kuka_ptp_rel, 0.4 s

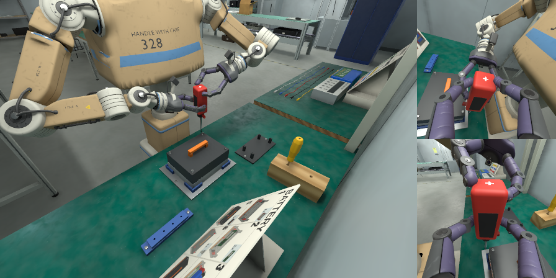R joints 24 43 -60 129 -27 -13 138, 259 7 233, 17 93 -32, 98 -20 -6, 35, tips 0 -25 145, 0 27 146. L joints 47 33 -46 114 -67 20 166, 263 14 298, -31 -87 -37, -90 15 40, 35, tips 0 21 144, 0 -31 147. Torso joints 598. Base. Camera 738 -422 578, -55 55 -63, 70 71 2

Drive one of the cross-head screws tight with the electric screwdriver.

R: GRIP(20.3)
L: PTP_REL {A1 -0.24, A2 -0.25, A3 -0.40, A4 -0.73, A5 0.07, A6 -0.19, A7 -0.88}
L: GRIP(31.6)
L: SET_thumb({thumb_x 0.0, thumb_y 25.9, thumb_z 11.2})
L: SET_index({index_x 0.0, index_y -45.9, index_z 22.4})
